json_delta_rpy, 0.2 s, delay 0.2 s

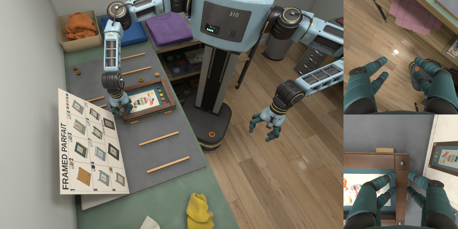R 526 -323 834, -1 -1 -100, 73 -69 0, 19, tips 19 -15 131, 19 20 131, -19 19 131, -19 -17 130. L 403 313 904, 24 -4 -97, -17 -99 0, 55, tips 19 35 131, 19 -35 131, -19 -35 131, -19 35 131. Base. Camera 908 134 1636, -49 -24 -84, -43 90 -1

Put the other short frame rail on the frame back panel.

{"right": {"grip": 0.21, "thumb": {"thumb_x": 0.5, "thumb_y": -8.7, "thumb_z": 1.9}, "index": {"index_x": 0.0, "index_y": 11.8, "index_z": 3.1}, "middle": {"middle_x": 0.0, "middle_y": 11.3, "middle_z": 3.1}, "ring": {"ring_x": 0.0, "ring_y": -11.6, "ring_z": 3.2}}, "left": {"grip": 0.50}}
